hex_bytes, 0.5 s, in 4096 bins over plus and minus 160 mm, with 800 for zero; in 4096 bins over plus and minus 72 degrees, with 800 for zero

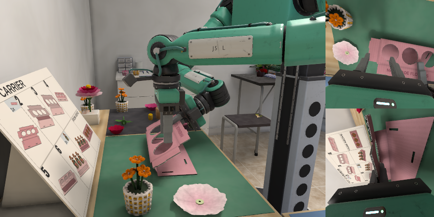R 11 277 759, -82 49 -31, 50 87 6, 3. L 8 233 608, 0 100 0, -12 0 99, 55. Base. Camera 346, 0 27 96, 100 0 0

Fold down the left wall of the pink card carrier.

800800800800800800FF28138129E88008008007EF800800800
